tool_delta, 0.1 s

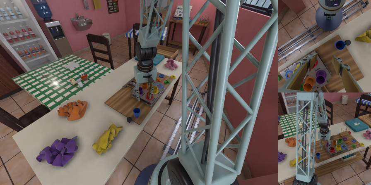R 37 559 529, 1 100 2, -96 1 -27, 68. Base. Head -22 44. Camera 700, 0 70 71, 100 0 0

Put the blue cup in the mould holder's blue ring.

R535539500498501500500 B500500500 E501500
